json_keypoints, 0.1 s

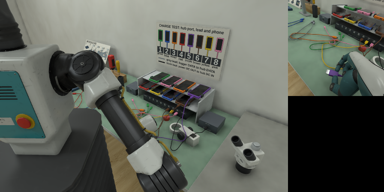R 255 -275 793, 14 42 -90, 94 -33 -1, 4, tips 18 33 106, 19 60 108, 6 45 62, -10 42 56, -22 42 51. Base. Camera -420 -365 1442, 85 6 -52, 5 -100 -4
{"arm": {"points": [238.3, -324.7, 900.3, 243.6, -270.5, 792.6, 266.7, -278.6, 792.5], "thumb": [18.0, 32.9, 106.4], "index": [18.8, 59.5, 108.1], "middle": [6.0, 45.0, 62.5], "ring": [-10.1, 42.4, 56.0], "little": [-22.0, 41.8, 50.7]}, "base": [0.0, 0.0, 0.000]}

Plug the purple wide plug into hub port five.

{"arm": {"points": [239.7, -325.9, 906.1, 248.0, -272.1, 798.7, 266.8, -278.9, 798.7], "thumb": [18.1, 40.9, 102.5], "index": [19.2, 51.4, 103.2], "middle": [6.0, 45.1, 62.4], "ring": [-10.6, 41.9, 56.6], "little": [-21.6, 41.8, 50.6]}, "base": [0.0, -0.2, 0.001]}
